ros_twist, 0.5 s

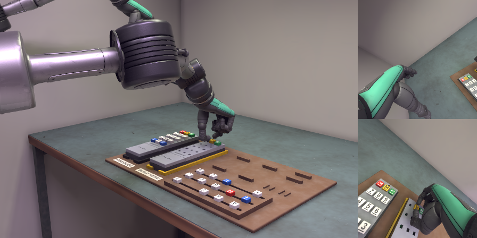R 721 -134 39, 0 1 -100, 100 -3 0, 6, tips 18 30 107, 19 58 108, 7 45 65, -10 42 57, -22 41 52. L 701 126 280, 0 0 -100, -100 0 0, 96, tips 15 12 123, 21 -106 124, 4 -106 125, -13 -107 122, -28 -104 102. Base. Camera -55 -800 378, 67 69 -26, 71 -70 -1

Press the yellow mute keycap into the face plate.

right_twist: {linear: {x: -0.027, y: -0.009, z: -0.028}, angular: {x: 0.00, y: 0.00, z: 0.00}}
right_gripper: {position: 0.008}
right_thumb: {thumb_x: -0.001, thumb_y: 0.003, thumb_z: -0.001}
right_index: {index_x: -0.001, index_y: 0.004, index_z: 0.000}
right_middle: {middle_x: 0.000, middle_y: -0.001, middle_z: 0.013}
right_ring: {ring_x: 0.000, ring_y: -0.006, ring_z: 0.011}
right_little: {little_x: -0.001, little_y: -0.002, little_z: 0.008}
left_twist: {linear: {x: 0.000, y: 0.000, z: 0.000}, angular: {x: 0.00, y: 0.00, z: 0.00}}
left_gripper: {position: 0.096}
left_thumb: {thumb_x: 0.000, thumb_y: 0.000, thumb_z: 0.000}
left_index: {index_x: 0.000, index_y: 0.000, index_z: 0.000}
left_middle: {middle_x: 0.000, middle_y: 0.000, middle_z: 0.000}
left_ring: {ring_x: 0.000, ring_y: 0.000, ring_z: 0.000}
left_little: {little_x: 0.000, little_y: 0.000, little_z: 0.000}
cmd_vel: {linear: {x: 0.000, y: 0.000}, angular: {z: 0.000}}
